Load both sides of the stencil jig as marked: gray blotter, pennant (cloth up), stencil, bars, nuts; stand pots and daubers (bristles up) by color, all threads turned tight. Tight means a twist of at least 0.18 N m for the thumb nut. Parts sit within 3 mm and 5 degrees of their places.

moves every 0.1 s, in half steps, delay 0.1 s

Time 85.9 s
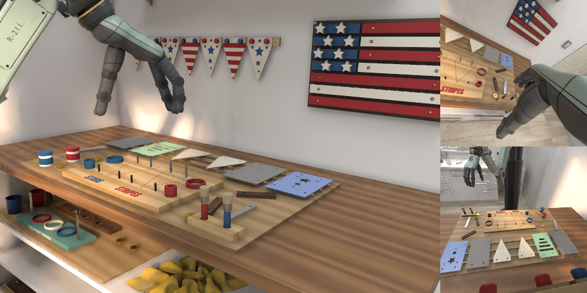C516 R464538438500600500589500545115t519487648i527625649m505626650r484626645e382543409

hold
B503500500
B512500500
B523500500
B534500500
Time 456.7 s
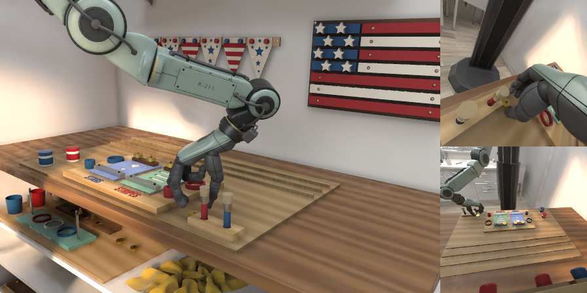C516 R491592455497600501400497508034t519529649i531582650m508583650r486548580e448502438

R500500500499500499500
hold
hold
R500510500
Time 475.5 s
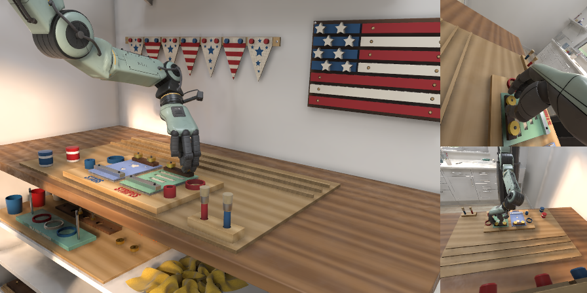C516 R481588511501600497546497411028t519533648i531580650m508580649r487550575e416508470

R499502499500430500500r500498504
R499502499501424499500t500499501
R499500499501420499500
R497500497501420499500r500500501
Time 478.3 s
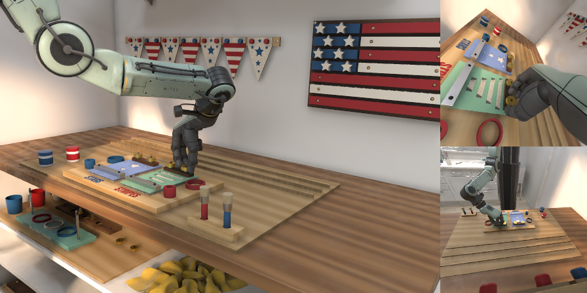C516 R482588511498600503439496579028t519533649i530579650m508580650r487548580e432510448

R500500500499450501500t500506500i500495500m500495500
R500500500497454500500t500506500i500495500m500494500
R500500500499456499500t500500499i500499500m500494500
R499500501500470500500t500504499i500498499m500499499
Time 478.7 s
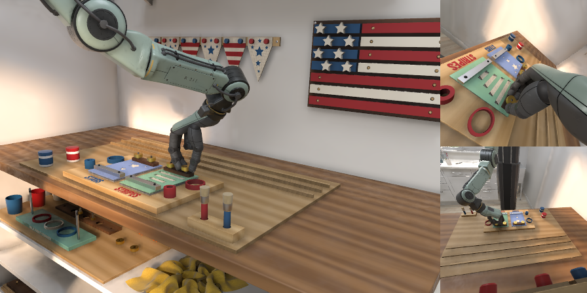C516 R482588511498600502415497552019t520537649i531575651m508574651r487548580e444498458

Rt500510497i499495498m500497498r500500498
R501500499497514500500t500514496i499494498m500497497r500500496
R499500499500534500500t500514496m500496498
R499498499500544500500r500500496
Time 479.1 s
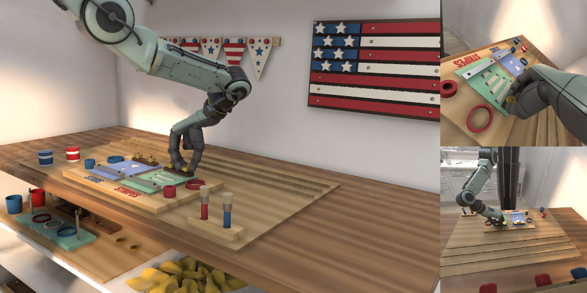C516 R482588510497600502419497558017t519538649i531574650m508574649r487548576e442501456

R497498500500546500500i499494498m499495498r500500497
R499500501500554500500t503514496i499493498m499494498r500500497
R499500501500564500500t503516495i499493498m500493497r500501497
R497498500500572500500r500501497
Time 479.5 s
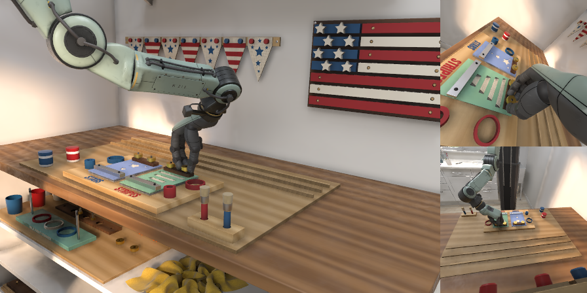C516 R482588510498600502449497586017t519538649i531574650m508573649r487549572e429512446

R497498500501574499500m500494498r500501497
R497500500501576499500r500501497
R499498501501576499500
R499498501501570499500
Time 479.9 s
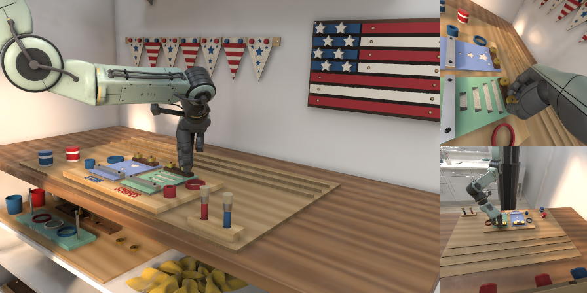C516 R481588510499600503503497600016t519538648i531574650m508574649r487550568e411521437

R499498501500562500500t503516496r500502499
R499498501500560500500
R497500503499556499500
R499500501500552497500
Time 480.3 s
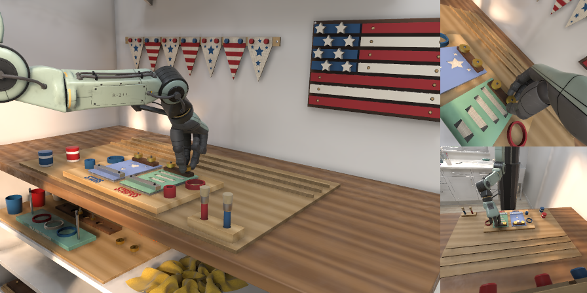C516 R481588510500600503546498589016t519538649i531574650m508574650r487552567e400524433

R499500501500550497500
R500498503499548499500
R500498503500546500500
R500500503501546499500
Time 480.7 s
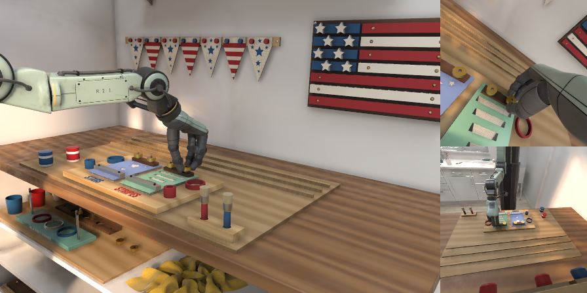C516 R481588510501600502575497566016t519539649i531574650m508574650r487552567e394525431

R500498503499548499500
R500498503499548499500
R500500503499550499500
R500498503499552499500
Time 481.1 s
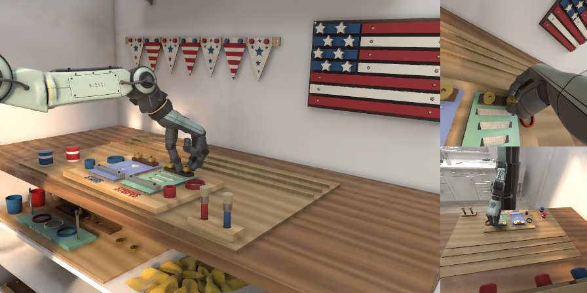C516 R481588510502600502594497535016t519539649i531574650m508574650r487552567e393525432

R500498503500554500500
R501500504500558500500t504515496i498492498m500493497
R501500504497562500500
R500498503497566500500
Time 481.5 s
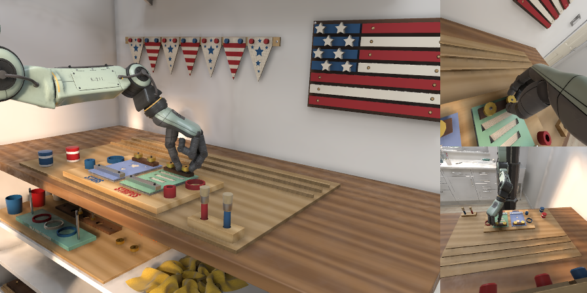C516 R481588511503600501600497492016t520539649i531574650m508574650r487552567e397523440

R503500503497572500500
R503500503499576501500
R503498503499578501500
R503498503497578500500
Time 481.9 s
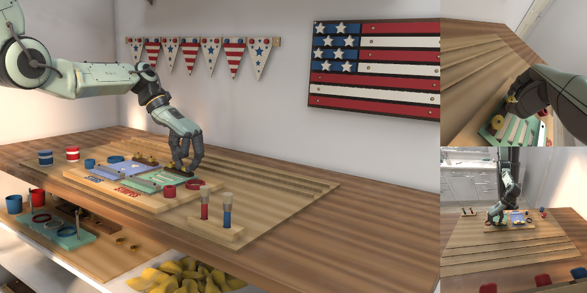C516 R481588511502600500580498440016t520538649i531574650m508573649r487552567e406518455

R503498503497578500500
R503498503499570501500
R501498501499560501500
R501498501499554501500
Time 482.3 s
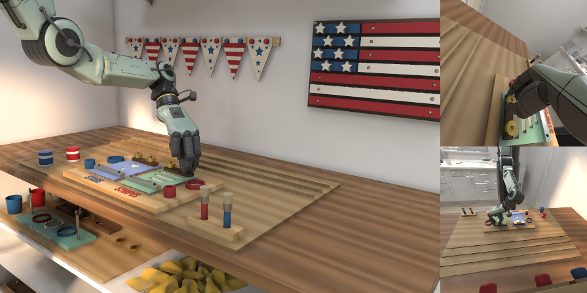C516 R481588511502600498539498408016t520539649i531574650m508574649r487552567e417507471

R503498500499550501500t502512496i499494498m500495498
R503498500499536501500t500504499i500498499m500498499
R503498500499520501500t500499500i500501500m500501500
hold
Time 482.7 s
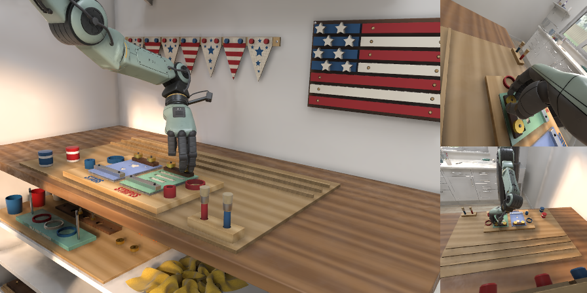C516 R481588511501600497512497401019t519537649i531575650m508575650r487552567e426497480

R500498500i500501500m500501500
Rt501500500i500501500
Rt501497500i500503500m500503500
Rt501494500i499506500m500506500r500498503
Rr500499506
